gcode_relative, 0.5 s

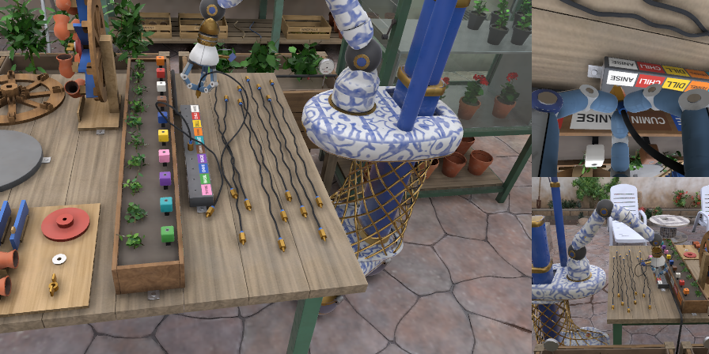R 559 -57 93, 18 15 -97, 30 93 19, 9, tips 0 -12 131, 11 6 131, -11 6 131. Base. Camera 677 1229 805, -21 -75 -63, -97 20 9

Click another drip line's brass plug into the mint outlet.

G91 G1 X2.7 Y133.8 Z11.3 A11.3 B-1.3 C-23.4 S0.0
M100 (thumb) 0.0 2.4 -0.6
M100 (index) -0.5 -1.0 1.3
M100 (middle) 1.1 -2.0 -0.4
